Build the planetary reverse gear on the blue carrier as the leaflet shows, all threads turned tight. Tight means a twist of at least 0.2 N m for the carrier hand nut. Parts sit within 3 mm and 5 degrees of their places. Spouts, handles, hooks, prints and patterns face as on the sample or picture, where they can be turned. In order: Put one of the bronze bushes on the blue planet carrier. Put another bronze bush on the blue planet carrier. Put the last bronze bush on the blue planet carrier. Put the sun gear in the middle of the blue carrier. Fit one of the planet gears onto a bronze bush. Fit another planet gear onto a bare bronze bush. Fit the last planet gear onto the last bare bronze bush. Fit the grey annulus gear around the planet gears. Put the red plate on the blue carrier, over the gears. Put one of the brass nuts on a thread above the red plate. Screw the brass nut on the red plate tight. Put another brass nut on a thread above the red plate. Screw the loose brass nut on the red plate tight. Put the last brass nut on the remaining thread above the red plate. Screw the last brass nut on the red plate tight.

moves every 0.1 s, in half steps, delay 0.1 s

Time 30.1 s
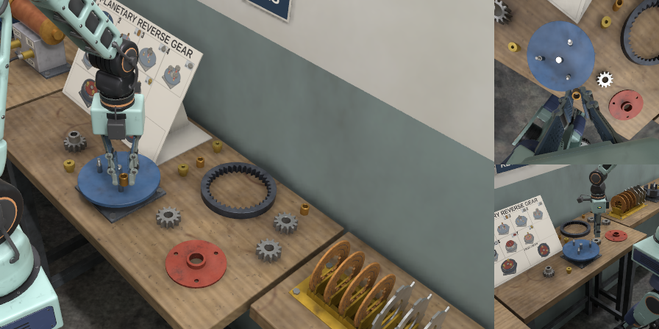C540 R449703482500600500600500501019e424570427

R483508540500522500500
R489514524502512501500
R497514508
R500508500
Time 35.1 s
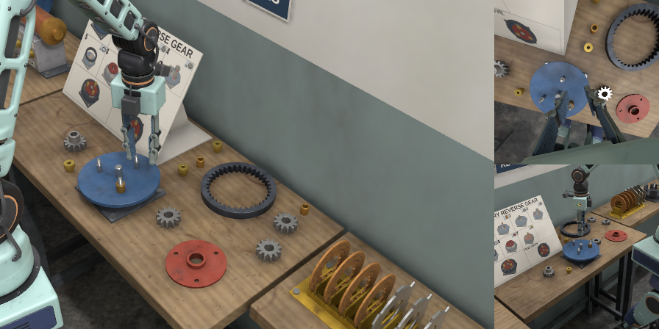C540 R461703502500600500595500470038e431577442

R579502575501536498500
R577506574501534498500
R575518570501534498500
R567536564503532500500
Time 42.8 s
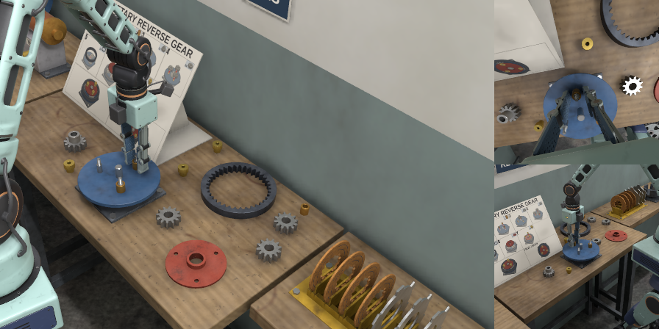C540 R452717508500600500575500434034e428583453

R502492501
R502480501
R503462500
R504444498
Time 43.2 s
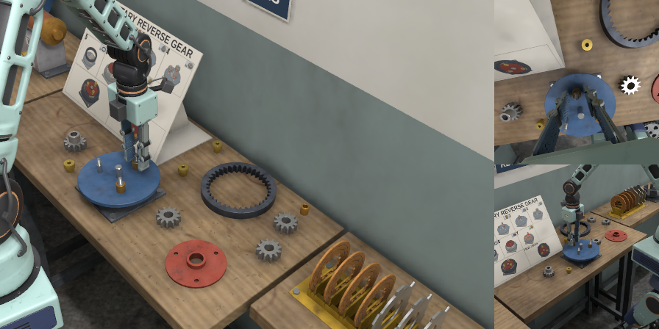C540 R452712508500600500575500434034e427581450

R526442495500500500504
R561460488500502500500
R589480484
R603492479501504498500
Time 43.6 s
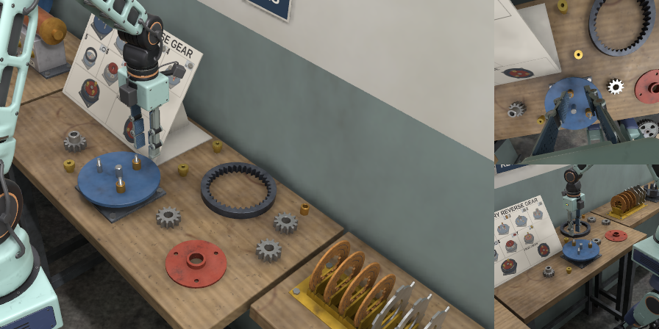C540 R464703506500600500574500433038e430579445

R607498480
R610502479501504498500
R610502479501504498500
R608500478502504497500
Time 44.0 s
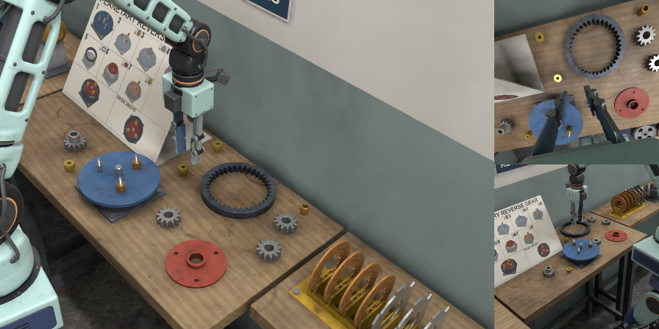C540 R488703501501600501572500431038e440582446

R608500478502504497500
R610500479502504497500
R610500479
R607500480501504498500
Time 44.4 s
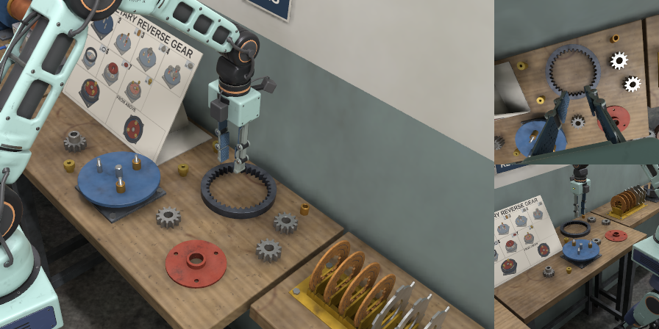C540 R512703497502600502571500429038e452588446

R607502480502504497500
R608508478502504497500
R605518478502504497500
R596534481
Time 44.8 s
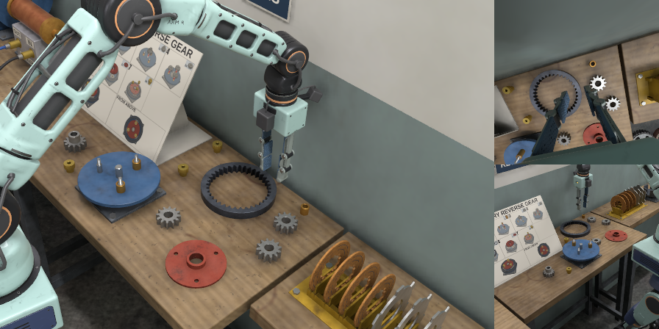C540 R535705492503600504568500427038e466599446

R570548487501502498500
R542554494
R518546499
R506532499
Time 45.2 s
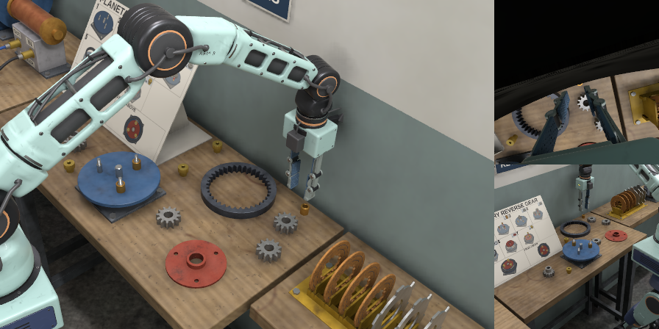C540 R546715490503600504568501426038e474609447

R500518500
R500508500
hold
hold
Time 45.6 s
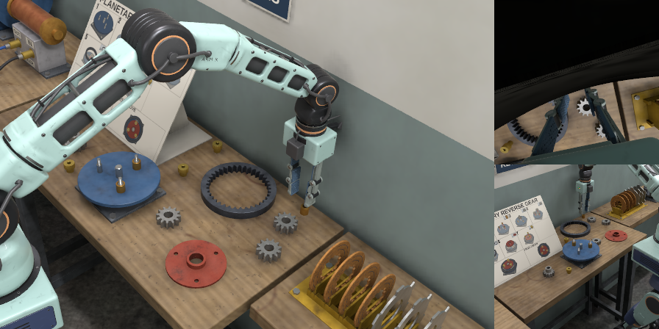C540 R546718490504600504568500426038e475610448

hold
R509502502502500497500
R518508503504500495500
R516522502505500494500
R510536500505500494500
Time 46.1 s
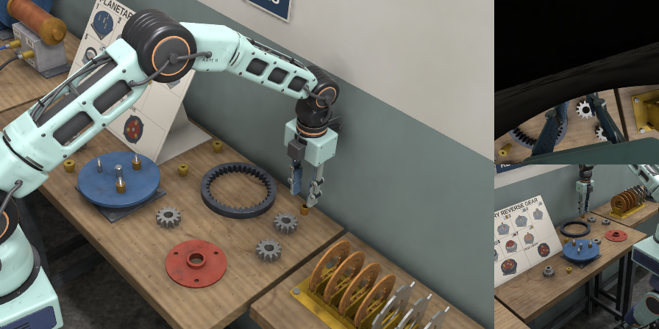C540 R549720491507600506568500426038e476611447

R503538500504500495500
R502532501
R500522500
R500512500
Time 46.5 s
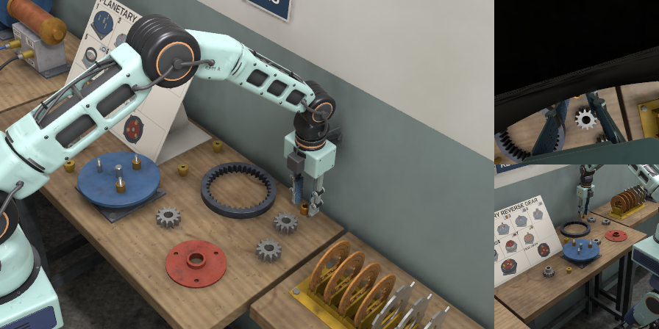C540 R549727491509599508568500426038e477613448

hold
hold
R500500500500500500472
hold
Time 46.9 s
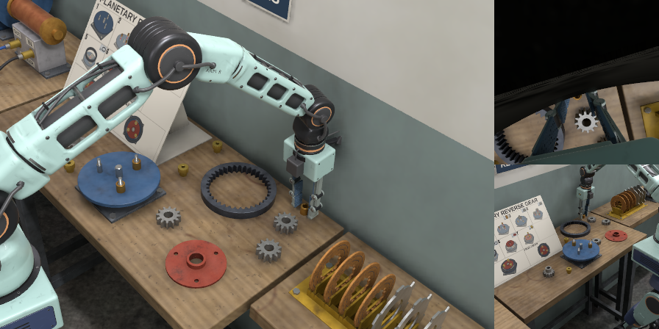C540 R549727491509599508568500426038e477614448

hold
hold
hold
hold
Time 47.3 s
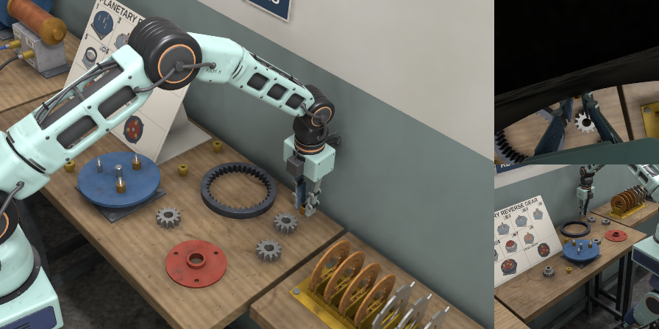C540 R549727491509599508568500426019e477614448

R500498500
R500488500
R500474500
R498450499
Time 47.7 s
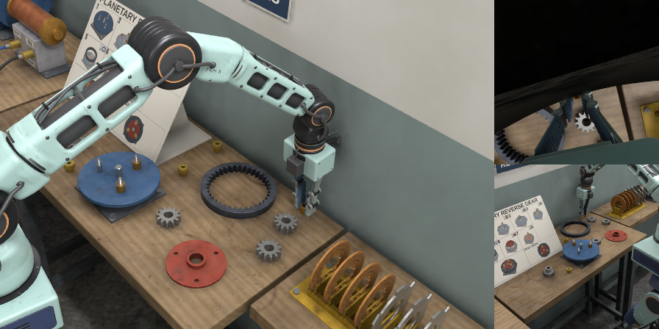C540 R549726491509599508568500426019e476612447

R493428500
R473414503
R449414505
R422434507
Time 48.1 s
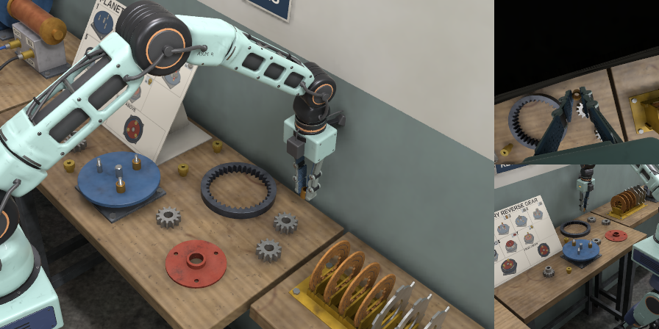C540 R545710491510599508568500426019e469600445

R403460510
R393482513
R390492514
R389498512
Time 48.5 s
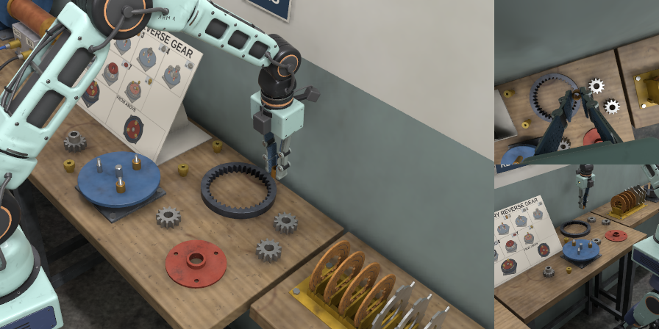C540 R521702494510599508568499426019e454587443

R389500512
R389500512
R392500512
R392500512
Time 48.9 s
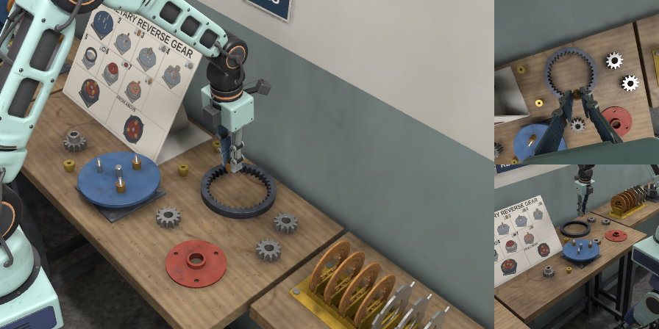C540 R500702496510599508568499426019e441580441

R389500512
R387500511
R392500512
R392500512
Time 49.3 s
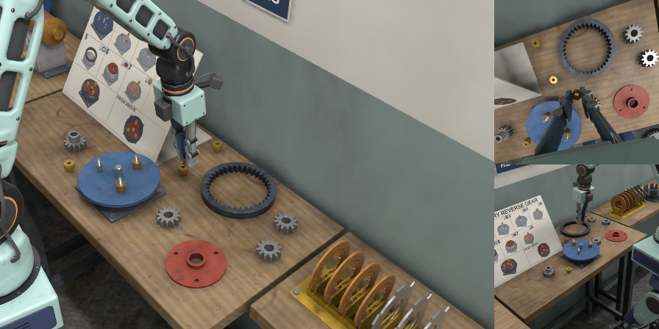C540 R473702498510599508568499426019e429575438

R390500514
R389500512
R390500511
R403500510
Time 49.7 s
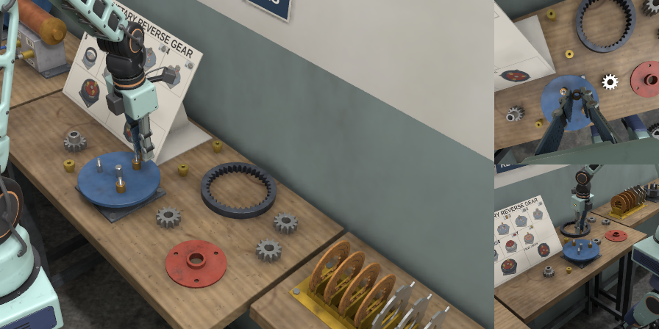C540 R451702501510599508568499426019e420572435

R413502510e466496499
R431506509
R448510506
R473514503
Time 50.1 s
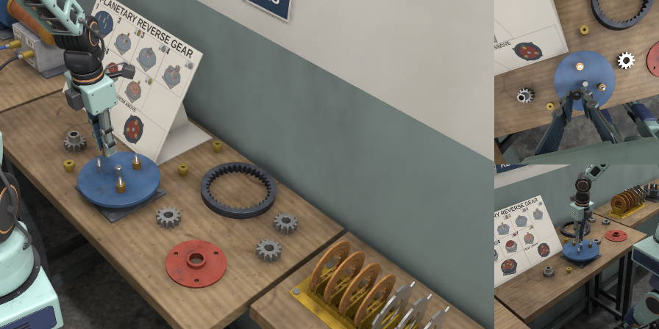C540 R434703502509599508568499426019e414572436

R490514500
R497510500
hold
hold
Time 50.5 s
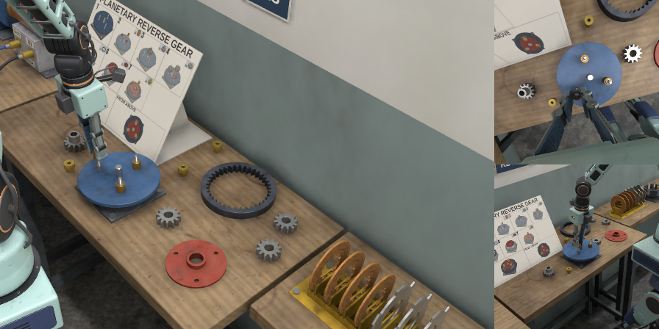C540 R431705503509599508568500426019e414573437

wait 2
R503502500
R503506500
R500510500
R500510500
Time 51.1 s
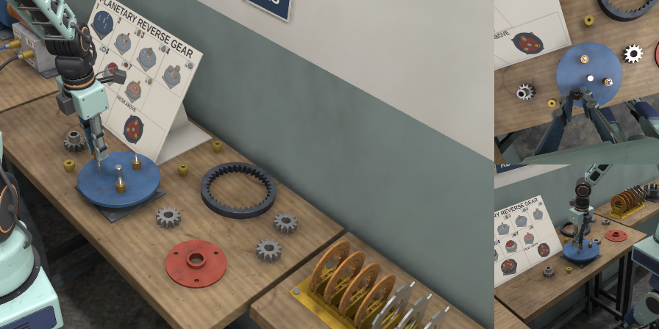C540 R432707503509599508568500426019e414573438

R500510500
R500510500
R500510500
R500510500
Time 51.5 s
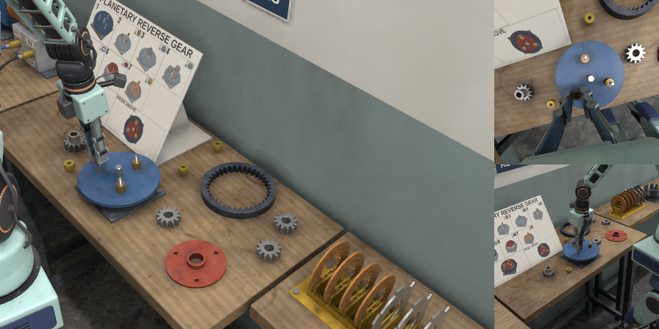C540 R432709503509599508568500426019e414574440

R500510500
R500510500
R500508500
R500508500
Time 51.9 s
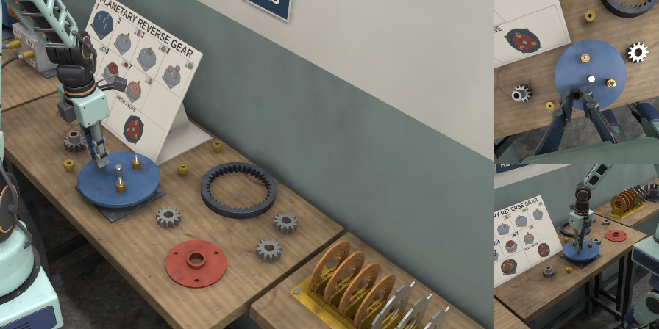C540 R432711503509599508568500426019e414574442

R500510500
R500510500
R500510500
R500510500
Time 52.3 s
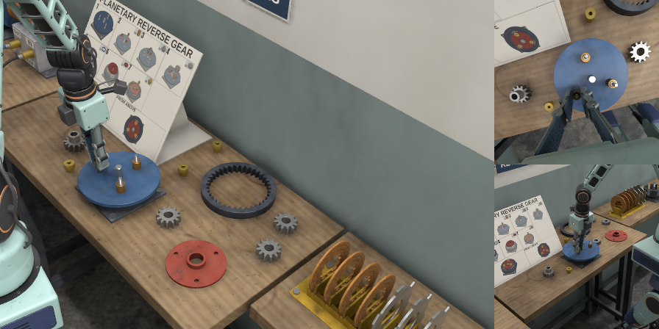C540 R432713503509599508568500426019e414575443

R500510500
R500510500
R500510500
R500508500
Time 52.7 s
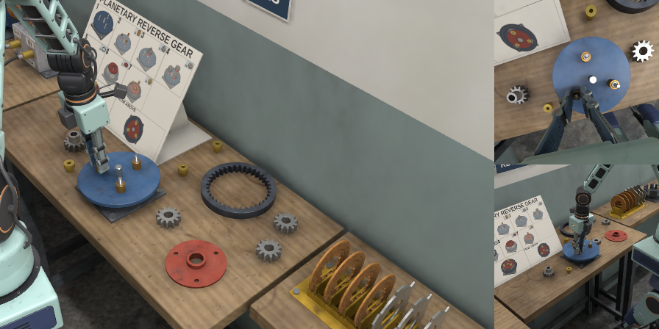C540 R432716503509599508568500426019e414576445

R500506500
R500504500
hold
hold
R500500500
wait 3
R500500500500500500515
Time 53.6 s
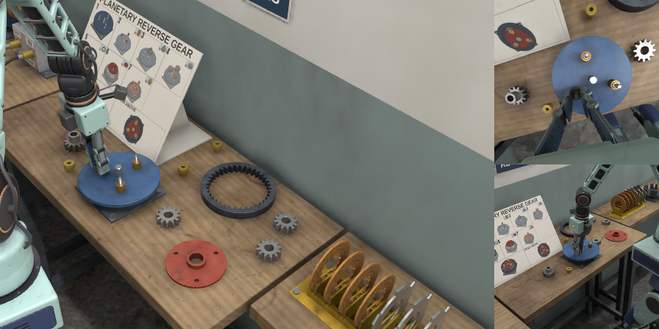C540 R432716503509599508568500426019e414576445

hold
hold
hold
R500496500
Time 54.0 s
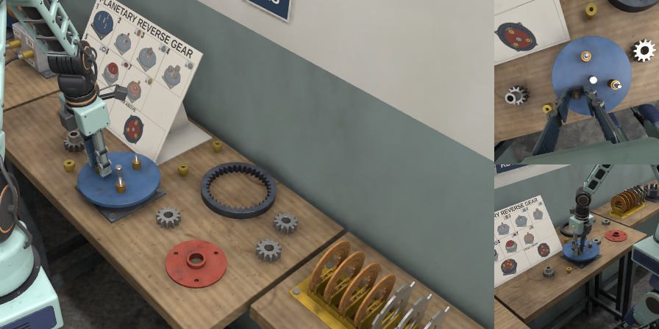C540 R432716503509599508568500426034e414576445

R500488500
R500472500
R499452502
R492444514500500500512
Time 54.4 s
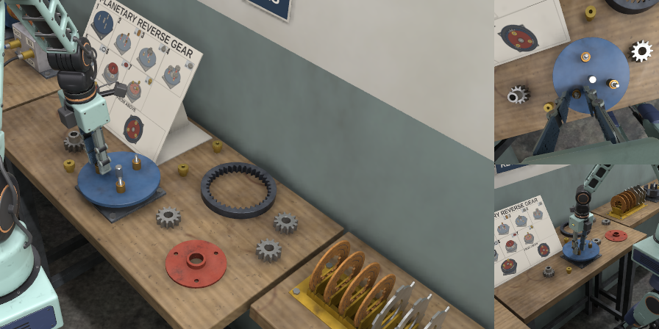C540 R432712503509599508568500426034e414574441

R478454536499500502500
R463472560496500505500
R451488576494500505500
R445498584494500505500
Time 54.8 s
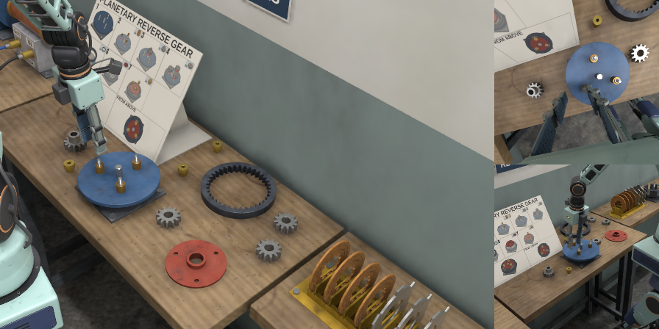C540 R426703512507600506568500426046e412576444

R443504587495500506500
R447508585495500506500
R453518577495500506500
R460528565498500506500
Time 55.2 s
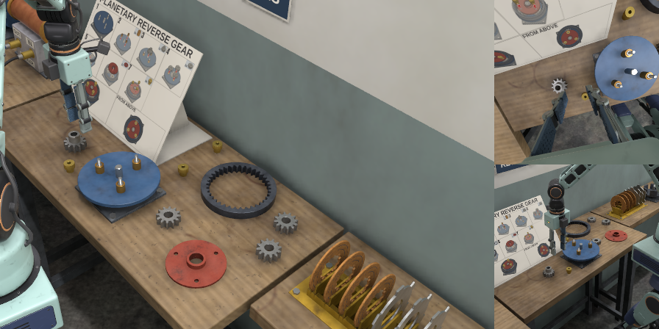C540 R414704530503600501568499426046e410585459

R474538543
R485538524500500503500
R494528508
R500518503
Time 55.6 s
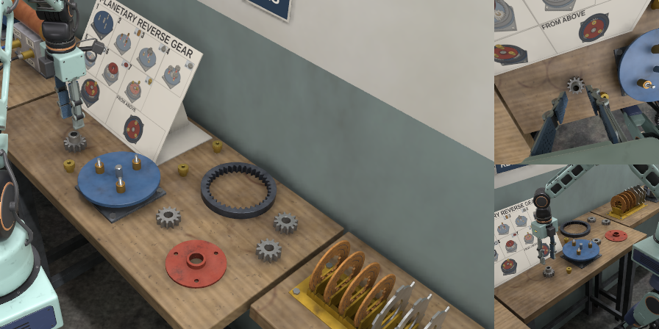C540 R408712539500600499568499426046e409592467

hold
hold
hold
R501508498
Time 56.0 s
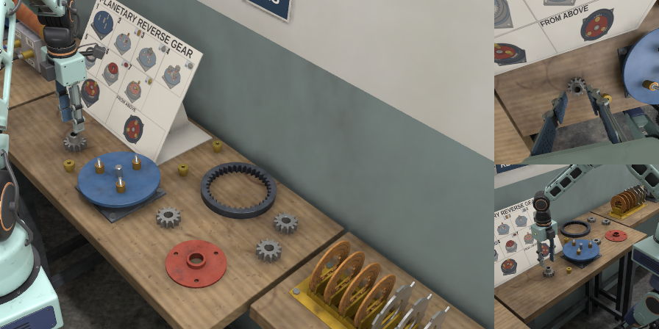C540 R408713539500600500568500426046e409592467

R500518497
R500530497
R498536499
R500532500
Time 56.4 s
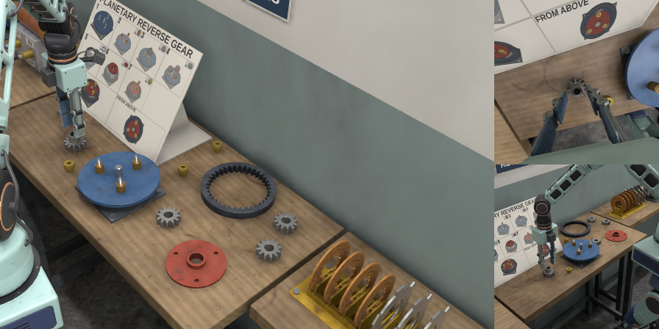C540 R408720538500600500568500426046e409595469

R500524500
R501518498
R500510500
R500504500
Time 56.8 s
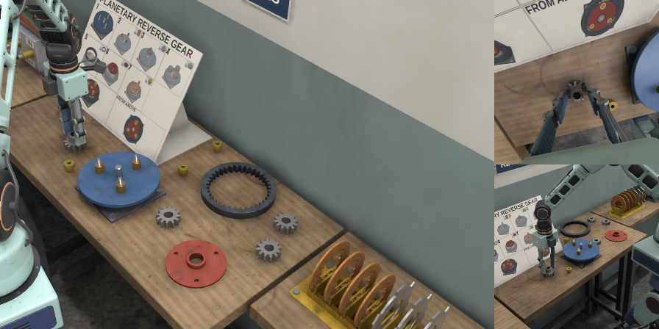C540 R408723538500600500568500426046e409597471

hold
R500500500500500500471
hold
hold
hold
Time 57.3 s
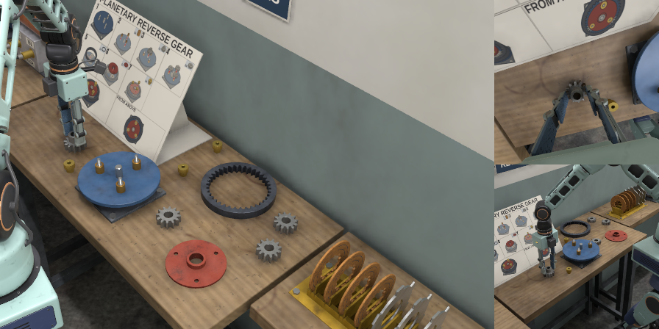C540 R408723538500600500568500426033e409597471

R500500500
hold
R500498500
R500490500
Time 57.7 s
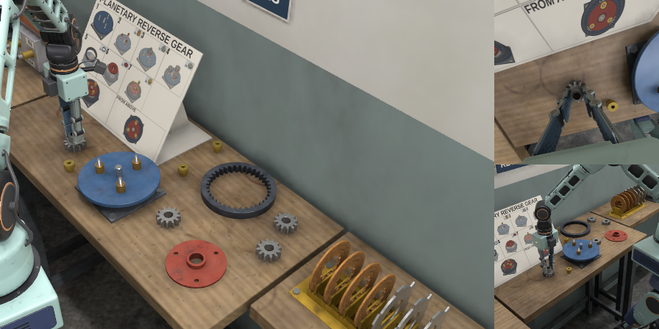C540 R408723538500600500568500426027e409597471

R500476500
R501450498
R502428497
R513414485
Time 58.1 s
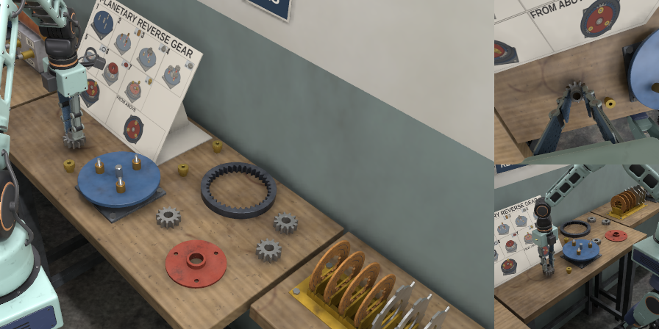C540 R408716538500600500568500426027e410592467

R528414469500498500500
R545430449500494500500
R559452434500494500500
R567476426498496499500
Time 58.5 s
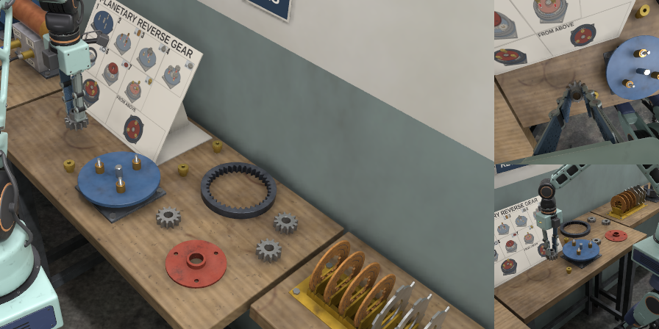C540 R416700530500600501570501428027e414581453

R570490422498496499500
R569496419498494499500
R567498423
R562500429497496500500
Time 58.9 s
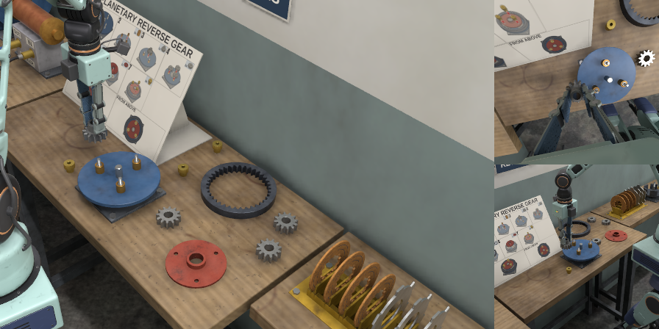C540 R431698513500600501572500431027e418575442

R554502440
R542512454498498499500
R528520469
R515518483
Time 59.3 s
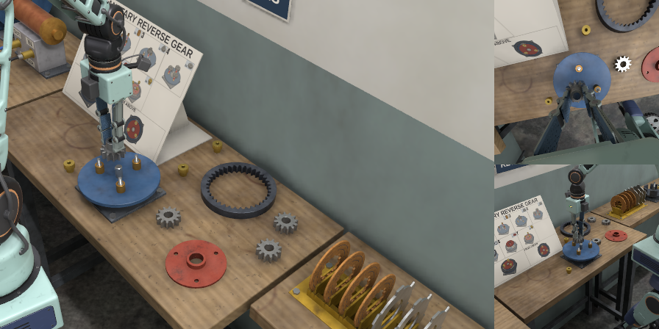C540 R442700501500600500573500432027e421573437

R506514495
hold
R498502499
hold
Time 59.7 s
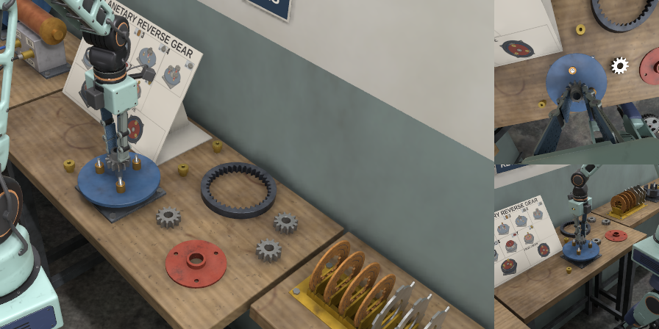C540 R443703500500600500573500432027e422573438

hold
hold
R500502500500498500500
R502504501
R502506501
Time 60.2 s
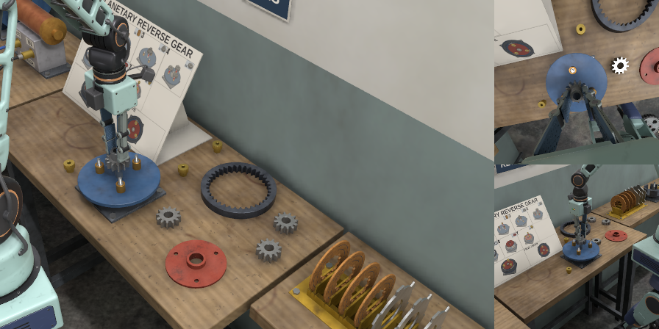C540 R443703500500600500574500433027e422574439

R500504500
R498504499
R498504499
R500506500
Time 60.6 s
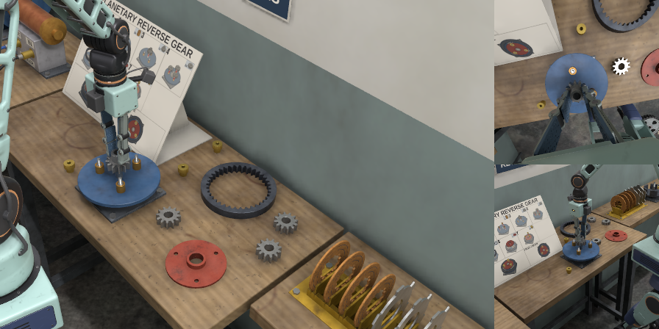C540 R443705500500600500574500433027e422574440

R500508500
R500508500
R500508500
R500508500
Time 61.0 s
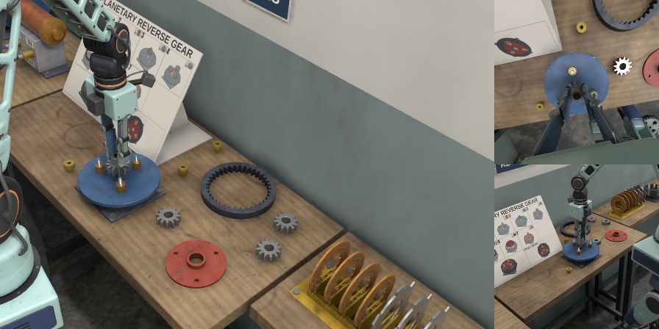C540 R443707500500600500574500433027e422575441

R500508500
R500508500
R500508500
R500508500
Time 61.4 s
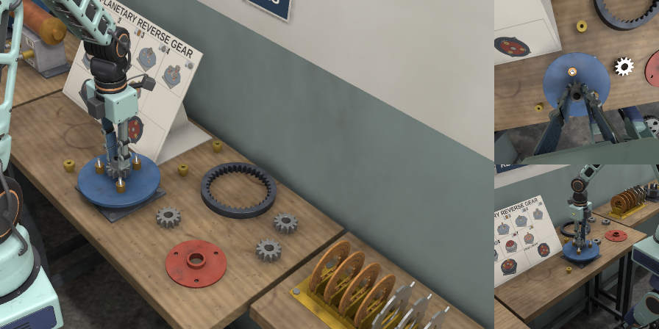C540 R443709500500600500574500433027e423576442

R500508500
R500508500
R500508500
R500506500
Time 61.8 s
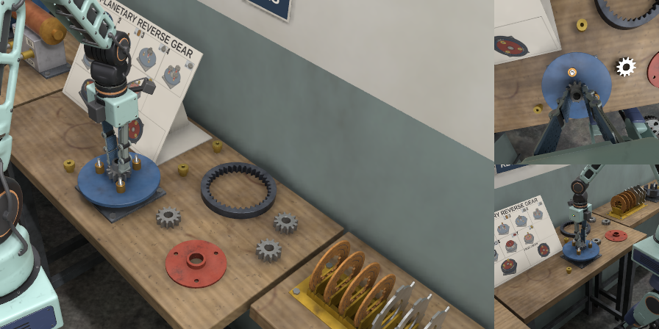C540 R443711500500600500574500433027e423576444

R500504500
hold
hold
R500498500
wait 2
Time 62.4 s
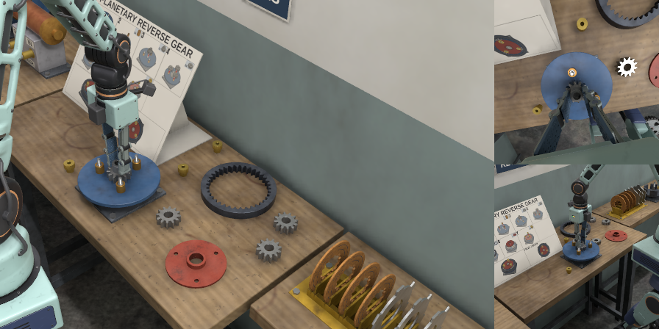C540 R443712500500600500574500433027e423577444

hold
R500500500500500500515
hold
hold
hold
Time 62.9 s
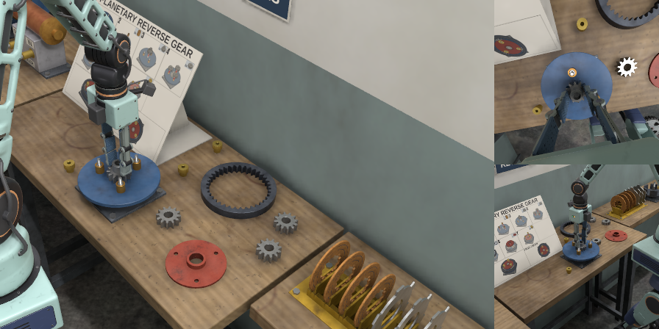C540 R443712500500600500574500433042e423577444

R500496500
R500486500
R507472498500500500529
R522462494
